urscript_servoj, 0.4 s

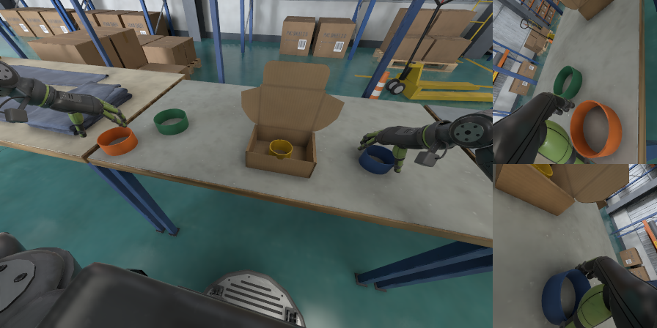R joints 62 57 -47 95 73 -70 -20, 561 -300 33, 20 -18 -96, 70 72 1, 96, tips 15 -12 123, 21 106 124, 4 106 125, -13 107 122, -28 104 102. L joints 71 90 -57 74 112 -74 -67, 425 592 81, 17 19 -97, -72 70 1, 96, tips 15 12 123, 21 -105 125, 4 -106 126, -13 -107 122, -28 -104 102. Torso joints 227. Base. Head 14 48. Camera 97 20 414, 65 16 -74, 24 -97 0
servoj([1.0851, 0.9898, -0.8223, 1.6667, 1.2822, -1.2150, -0.3543]) # right
rq_move(0) # right
set_thumb([0.015, -0.012, 0.123]) # right
set_index([0.021, 0.106, 0.124]) # right
set_middle([0.004, 0.106, 0.125]) # right
set_ring([-0.013, 0.107, 0.122]) # right
set_little([-0.028, 0.104, 0.102]) # right
servoj([1.2396, 1.5717, -1.0005, 1.2850, 1.9605, -1.2893, -1.1668]) # left
rq_move(0) # left
set_thumb([0.015, 0.012, 0.123]) # left
set_index([0.021, -0.105, 0.125]) # left
set_middle([0.004, -0.106, 0.126]) # left
set_ring([-0.013, -0.107, 0.122]) # left
set_little([-0.028, -0.104, 0.102]) # left
set_torso([0.227])
set_base([0.000, 0.000, 0.0000])
set_head([0.2467, 0.8377])

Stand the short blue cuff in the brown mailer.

servoj([1.0848, 0.9881, -0.8228, 1.6634, 1.2816, -1.2138, -0.3563]) # right
rq_move(18) # right
set_thumb([0.015, -0.001, 0.124]) # right
set_index([0.021, 0.095, 0.125]) # right
set_middle([0.004, 0.094, 0.125]) # right
set_ring([-0.013, 0.095, 0.122]) # right
set_little([-0.028, 0.095, 0.106]) # right
servoj([1.2404, 1.5695, -0.9990, 1.2901, 1.9570, -1.2883, -1.1597]) # left
set_index([0.021, -0.106, 0.124]) # left
set_middle([0.004, -0.107, 0.125]) # left
set_ring([-0.013, -0.107, 0.121]) # left
set_head([0.2454, 0.8377])
